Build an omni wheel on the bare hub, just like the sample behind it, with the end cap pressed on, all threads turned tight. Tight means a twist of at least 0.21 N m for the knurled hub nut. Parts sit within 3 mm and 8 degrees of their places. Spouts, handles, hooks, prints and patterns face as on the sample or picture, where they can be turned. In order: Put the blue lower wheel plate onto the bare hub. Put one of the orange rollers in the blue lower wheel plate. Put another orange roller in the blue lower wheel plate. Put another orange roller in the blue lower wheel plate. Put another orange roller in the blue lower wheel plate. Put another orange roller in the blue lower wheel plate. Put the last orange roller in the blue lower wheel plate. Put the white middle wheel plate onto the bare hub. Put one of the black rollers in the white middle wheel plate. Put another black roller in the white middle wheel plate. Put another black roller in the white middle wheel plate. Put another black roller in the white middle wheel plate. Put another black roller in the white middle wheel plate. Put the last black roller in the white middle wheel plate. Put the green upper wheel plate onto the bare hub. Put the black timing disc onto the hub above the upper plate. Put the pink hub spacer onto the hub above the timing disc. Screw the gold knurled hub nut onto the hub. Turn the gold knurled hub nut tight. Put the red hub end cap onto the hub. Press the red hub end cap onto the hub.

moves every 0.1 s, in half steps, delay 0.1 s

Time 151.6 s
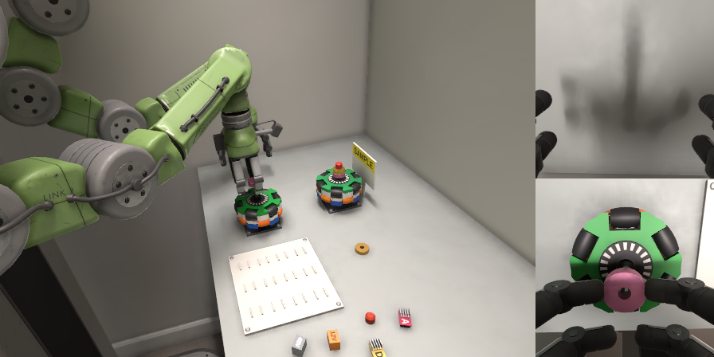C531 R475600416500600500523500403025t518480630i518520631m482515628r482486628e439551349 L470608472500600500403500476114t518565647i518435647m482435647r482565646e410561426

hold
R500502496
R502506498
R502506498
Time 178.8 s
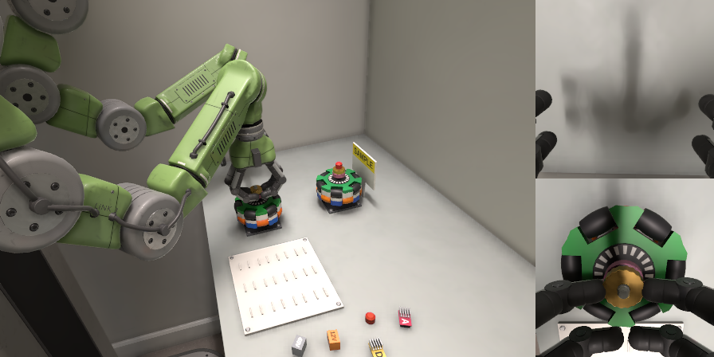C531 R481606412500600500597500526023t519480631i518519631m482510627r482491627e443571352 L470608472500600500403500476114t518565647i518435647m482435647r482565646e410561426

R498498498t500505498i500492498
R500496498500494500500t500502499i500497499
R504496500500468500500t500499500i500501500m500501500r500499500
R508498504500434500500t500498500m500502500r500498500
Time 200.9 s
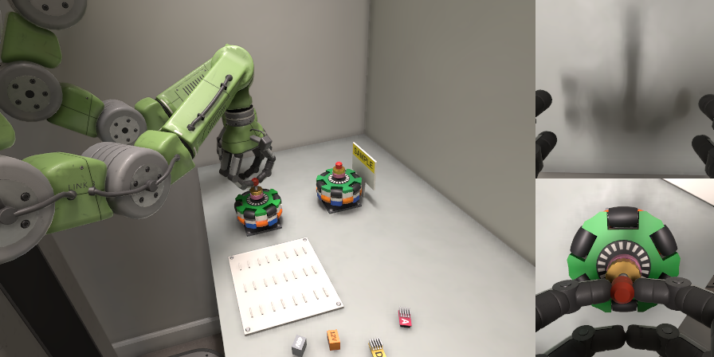C531 R477601420500600500423500436012t519485631i518513631m482508628r482493628e441555354 L470608472500600500403500476114t518565647i518435647m482435647r482565646e410561426

R498498498
hold
R498502498
R498504496
R500504496
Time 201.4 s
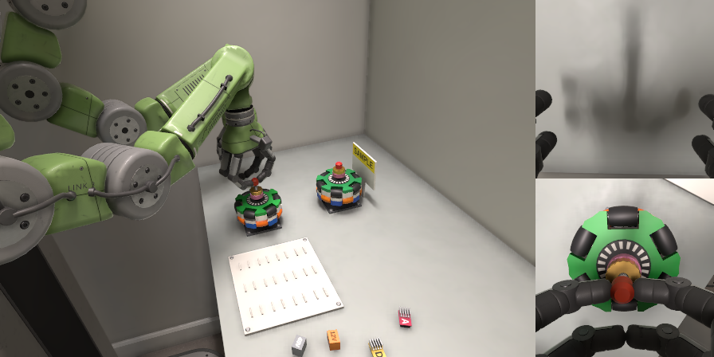C531 R477601420500600500423500436012t519485631i518513631m482508628r482493628e441555354 L470608472500600500403500476114t518565647i518435647m482435647r482565646e410561426

R500504496
R498506496
R498506498
R500504498
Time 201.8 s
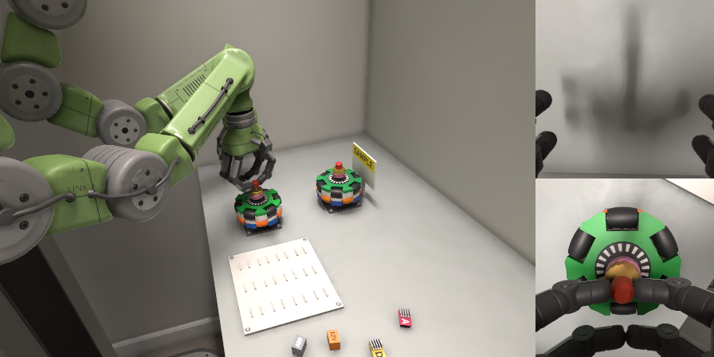C531 R477602420500600500423500436012t519485631i518513631m482508628r482493628e441556354 L470608472500600500403500476114t518565647i518435647m482435647r482565646e410561426

R498502498
R498500498
hold
hold
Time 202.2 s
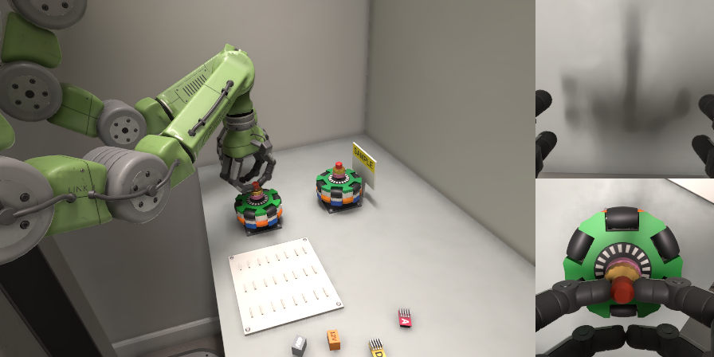C531 R477603420500600500423500436013t519484631i518513631m482508628r482493628e441556354 L470608472500600500403500476114t518565647i518435647m482435647r482565646e410561426

Rt500501499i500497498
Rt500501500i500499500
Rt500499500i500501500m500501500r500499500
Rt500498500i500502500m500502500r500498500
Rt500497500i500502500m500503500r500497500
Rt500497500i500503500m500504500r500496500
Ri500504500m500505501r500495501
Rt500500499m500506501r500494501
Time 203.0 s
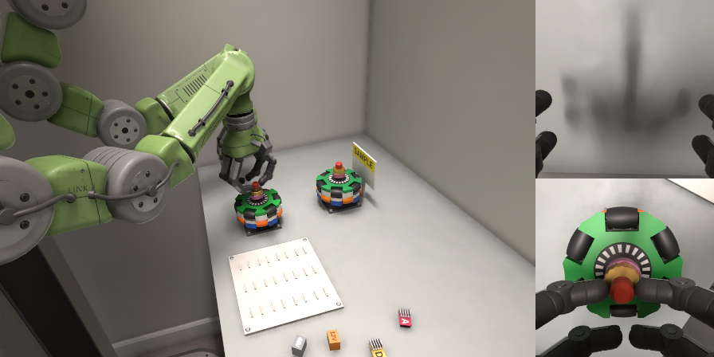C531 R477603420500600500423500436019t519481631i518516631m482512629r482489629e441556354 L470608472500600500403500476114t518565647i518435647m482435647r482565646e410561426

Rt500501500i500501500r500494502
Rm500504502
R500494498t500501500m500502501
R500486500
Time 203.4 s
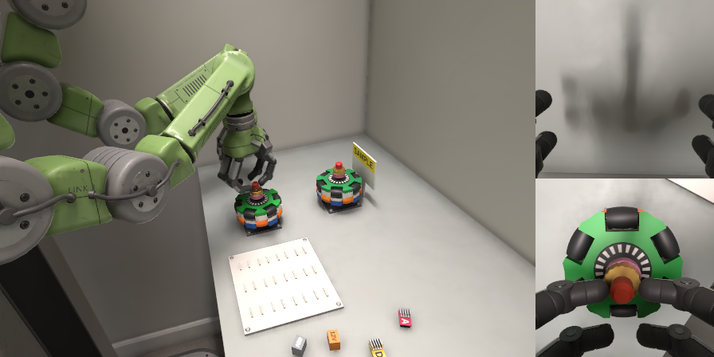C531 R477603420500600500423500436020t519482631i518517631m482516630r482483630e441556354 L470608472500600500403500476114t518565647i518435647m482435647r482565646e410561426

R500480500m500501500
R498480498
R498484498
hold
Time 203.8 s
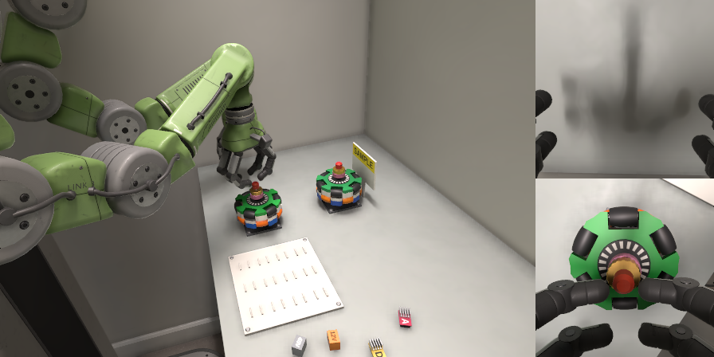C531 R477599420500600500423500436019t519482630i518517631m482517630r482483630e441555354 L470608472500600500403500476114t518565647i518435647m482435647r482565646e410561426

hold
hold
Rt500505500i500494499m500495500r500505500
hold
Rt500505500i500495500m500495500r500505500
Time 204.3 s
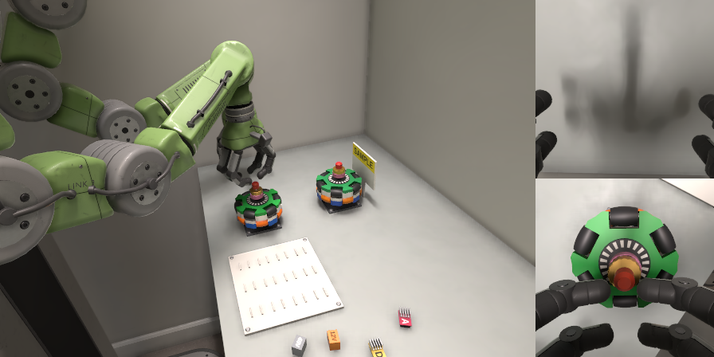C531 R477599421500600500423500436012t519486631i518514630m482515631r482486631e441554355 L470608472500600500403500476114t518565647i518435647m482435647r482565646e410561426

Rt500503500i500495500m500495500r500505500
Rt500503500i500495500m500495500r500505500
Rt500503500i500495500m500495500r500505500
Rt500504500i500495500m500495500r500505500
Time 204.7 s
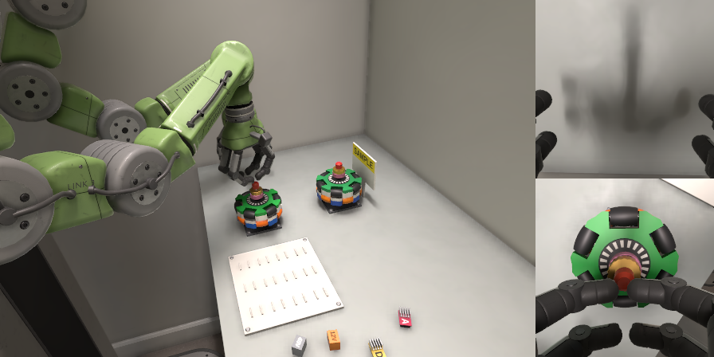C531 R477599421500600500423500436003t519490631i518508630m482509631r482491631e441554355 L470608472500600500403500476114t518565647i518435647m482435647r482565646e410561426

Rt500504500i500496500m500495500r500505500
R498500496t500504500
R498504496t500500499i500499499m500499499r500501499
R498508498t500502498i500495497m500495497r500505497
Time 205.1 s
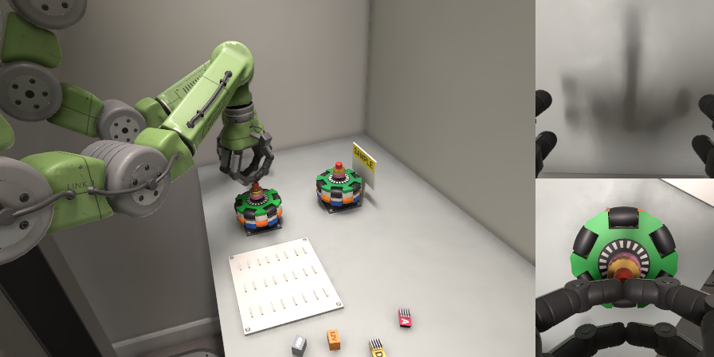C531 R477599420500600500423500436000t519493631i518506631m482507632r482494632e441555354 L470608472500600500403500476114t518565647i518435647m482435647r482565646e410561426

R500512498
R500514498t500506497i500491495m500491494r500510494
R498518498t500512493i500482488m500481486r500519486
R498524496t500518488i500474480m500473477r500527477
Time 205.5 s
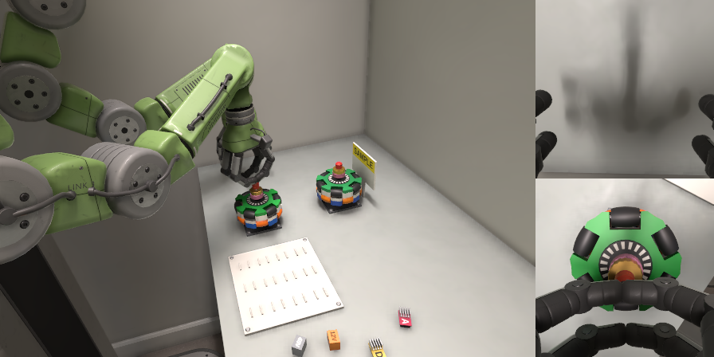C531 R477600421501600500423501436000t519493628i518504628m482506630r482495631e441555354 L470608472500600500403500476114t518565647i518435647m482435647r482565646e410561426

R498528494t500518488i500473480m500472476r500528476
R498530494
Rt500517489
hold
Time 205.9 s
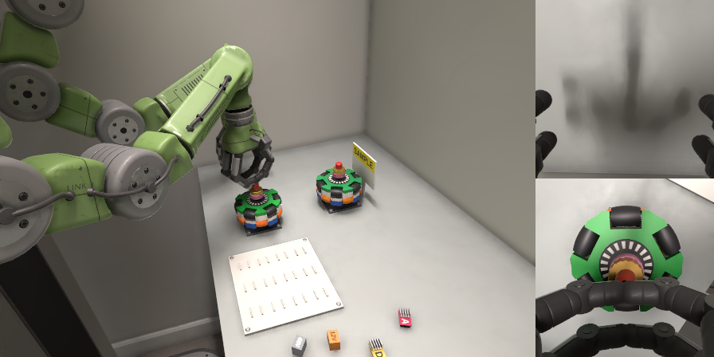C531 R477601421502600500423502437000t519494627i518505627m482505630r482495630e441555355 L470608472500600500403500476114t518565647i518435647m482435647r482565646e410561426

hold
R498508494t500514491i500477484m500477481r500523480
R498486494t500500499i500495496m500494493r500506493
R500466494t500482502i500518502m500517500r500483500
R506450488t500476503i500527502m500525501r500474501
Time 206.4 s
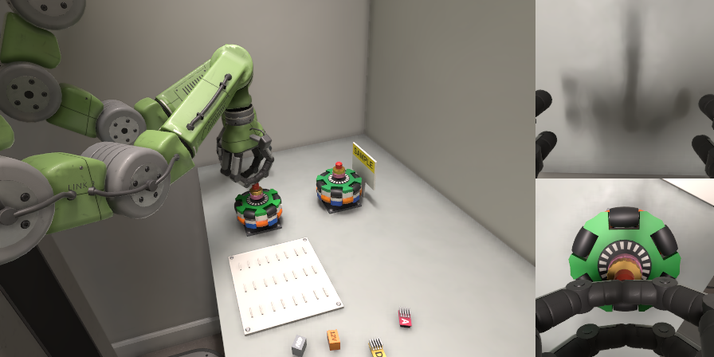C531 R477599420501600499423500436000t519493628i518504628m482506629r482495629e441554355 L470608472500600500403500476114t518565647i518435647m482435647r482565646e410561426

R524456452i500525503
R547468416t500489502
R559474399
R561476401
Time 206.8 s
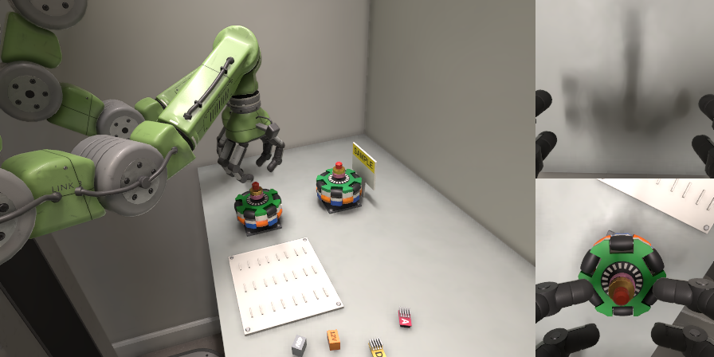C531 R484590408500600501423501436043t519470632i518529631m482529630r482471631e442550346 L470608472500600500403500476114t518565647i518435647m482435647r482565646e410561426

R547482424
R532488450t500500498
R514494474
Rt500500499
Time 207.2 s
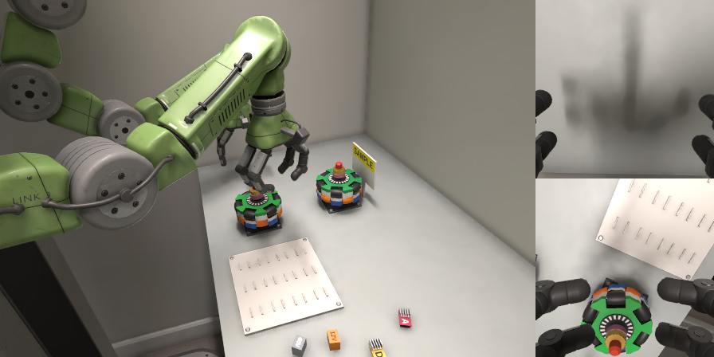C531 R493587395500600501423500436045t519469632i518530631m482530630r482470631e442548342 L470608472500600500403500476114t518565647i518435647m482435647r482565646e410561426

hold
hold
hold
hold
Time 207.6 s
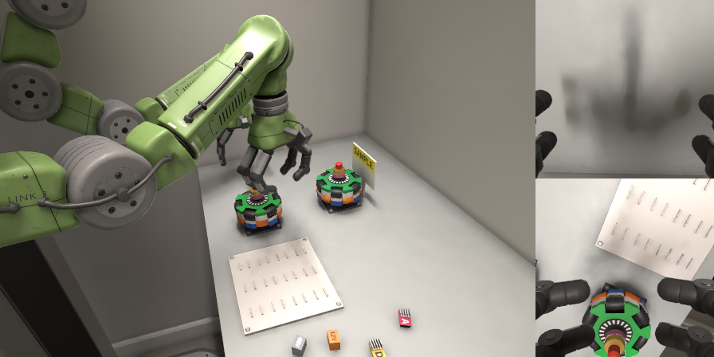C531 R494587394500600500423500436045t519469631i518530631m482530630r482470631e442548341 L470608472500600500403500476114t518565647i518435647m482435647r482565646e410561426

hold
hold
hold
hold
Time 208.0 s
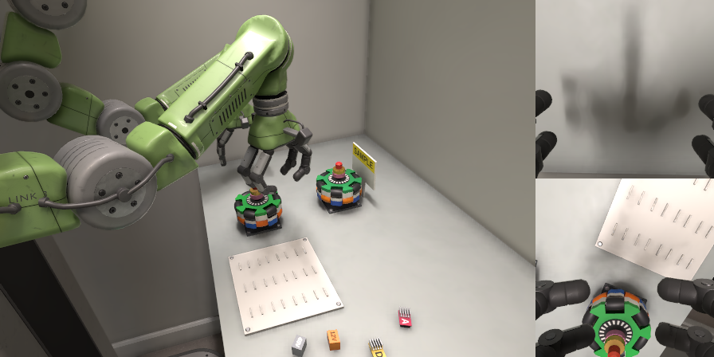C531 R494587394500600500423500436045t519469631i518530631m482530630r482470631e442548341 L470608472500600500403500476114t518565647i518435647m482435647r482565646e410561426

hold
hold
hold
hold
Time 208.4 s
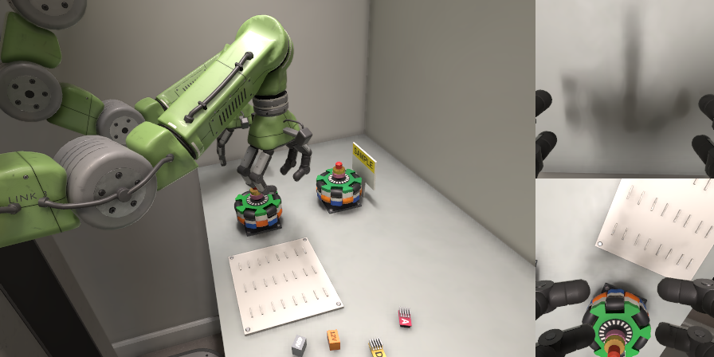C531 R494587394500600500423500436045t519469631i518530631m482530630r482470631e442548341 L470608472500600500403500476114t518565647i518435647m482435647r482565646e410561426

done
